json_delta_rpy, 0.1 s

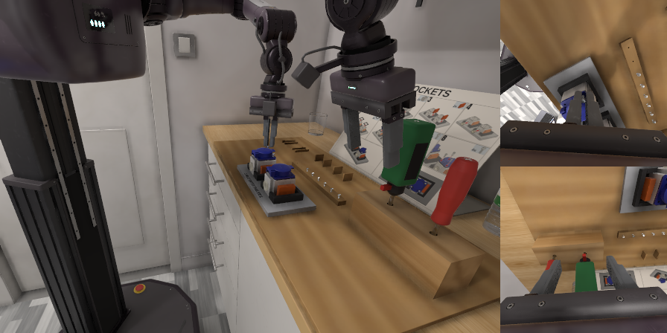R 628 -77 193, 30 16 -94, -49 87 0, 70. L 438 177 101, 1 -8 -100, 100 -6 2, 6. Base. Camera 512 -476 317, -17 90 -41, 98 21 5

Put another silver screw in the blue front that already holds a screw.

{"left": {"position": {"x": -0.1, "y": 0.2, "z": -0.9}, "grip": 0.00}}
